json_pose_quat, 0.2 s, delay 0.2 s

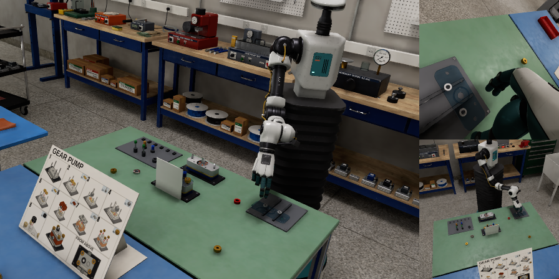R 580 -272 103, -10 3 -99, 97 -20 -10, 70, tips 15 4 125, 23 89 126, 7 89 125, -10 40 66, -21 39 59. Base. Camera 1889 -559 905, -90 4 -43, 0 100 9
{"arm": {"position": [0.580, -0.272, 0.103], "rotation": [0.041, -0.774, -0.632, 0.029], "gripper": 0.070, "thumb": [0.015, 0.004, 0.125], "index": [0.023, 0.089, 0.126], "middle": [0.007, 0.089, 0.125], "ring": [-0.010, 0.040, 0.066], "little": [-0.021, 0.039, 0.059]}, "base": [0.000, 0.000, 0.000]}

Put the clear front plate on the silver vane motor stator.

{"arm": {"position": [0.610, -0.244, 0.051], "rotation": [0.004, -0.894, -0.448, 0.001], "gripper": 0.067, "thumb": [0.015, 0.005, 0.125], "index": [0.023, 0.087, 0.125], "middle": [0.007, 0.088, 0.125]}}
